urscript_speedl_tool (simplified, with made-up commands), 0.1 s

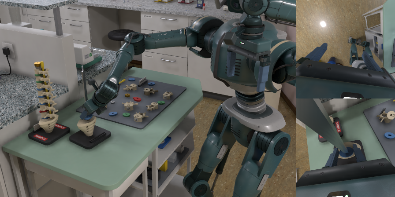R -278 716 1321, -53 74 42, 61 -1 79, 45. L 257 378 881, 0 100 0, -46 0 89, 110. Base. Camera 1639, -1 44 90, 100 2 0

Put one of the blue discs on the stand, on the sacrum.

right: speedl(in_tool([-0.018, 0.000, 0.020, 0.00, 0.00, 0.00]), a=5)
right: rq_move(158)
left: speedl(in_tool([0.000, 0.000, 0.000, 0.00, 0.00, 0.00]), a=5)
left: rq_move(0)
set_base([0.000, 0.000, 0.00])
